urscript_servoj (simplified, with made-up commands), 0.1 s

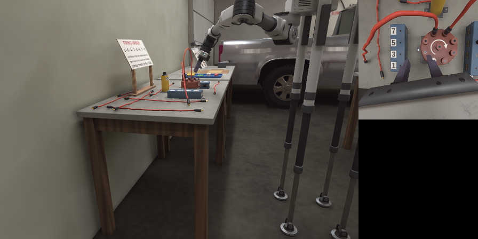R joints -57 107 97 124 -74 -71 -86, 732 -11 955, 42 10 -90, 22 -97 0, 44. Torso joints 663. Base. Camera 450 1411 1102, 26 -92 -31, -96 -26 -3
servoj([-0.9867, 1.8660, 1.6954, 2.1667, -1.2848, -1.2447, -1.5004])
rq_move(154)
set_torso([0.663])
set_base([0.000, 0.000, 0.0000])

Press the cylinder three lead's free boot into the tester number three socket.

servoj([-1.1796, 1.8343, 1.6238, 2.1397, -1.5192, -1.2212, -0.9982])
set_base([0.000, 0.000, -0.0001])
